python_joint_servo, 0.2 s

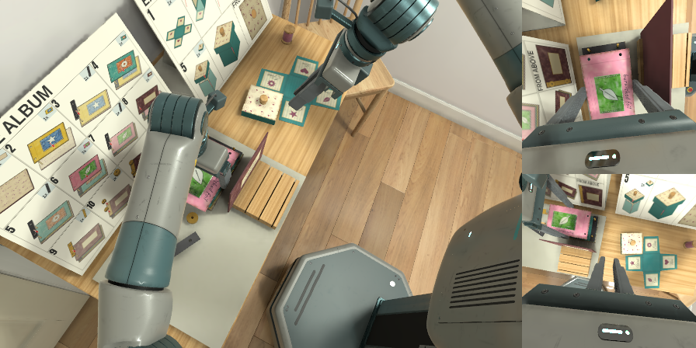R joints 98 43 -80 133 -95 94 83, 518 -160 206, 33 6 -94, 11 -99 -2, 20. L joints 77 22 -74 94 -99 91 -16, 631 30 65, 2 -18 -98, -100 -9 0, 109. Torso joints 632. Base. Camera 433 277 732, 11 -42 -90, -86 -50 13
right.servo_j([1.719, 0.749, -1.403, 2.314, -1.653, 1.634, 1.450])
right.gripper.move(0.020)
left.servo_j([1.344, 0.389, -1.297, 1.632, -1.728, 1.593, -0.283])
left.gripper.move(0.109)
torso.move(0.632)
base.move(0.000, 0.000, 0.000)

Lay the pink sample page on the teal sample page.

left.servo_j([1.345, 0.367, -1.302, 1.614, -1.730, 1.594, -0.279])
left.gripper.move(0.107)
